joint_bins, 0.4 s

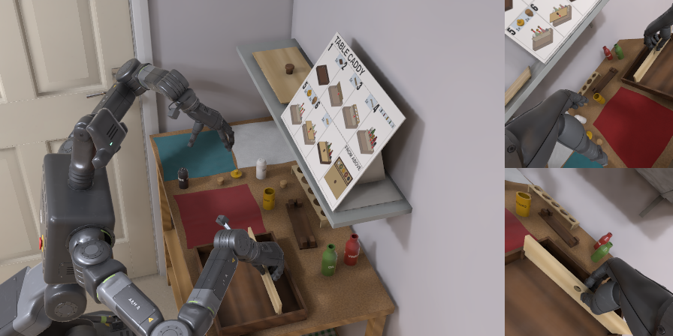R joints 101 67 -78 120 68 -68 47, 528 -244 78, 7 6 -100, 98 19 8, 1, tips 16 35 124, 21 53 126, 5 51 124, -13 48 121, -28 49 109. L joints 128 47 -74 115 -88 89 -131, 459 134 243, 0 0 -100, -93 37 0, 96, tips 15 12 123, 21 -106 124, 4 -106 125, -13 -107 122, -28 -104 102. Torso joints 146. Base. Camera 123 -1398 1468, 23 73 -64, 96 -28 2

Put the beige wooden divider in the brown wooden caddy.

124 128 126 129 123 132 130 0 128 128 128 128 128 128 128 128 128 128 128 128 128 128 128 128 128 128 128 128 128 128 255 128 128 128 128 128 128 128 128 128 128 128 128 128 128 128 128 128 128 128
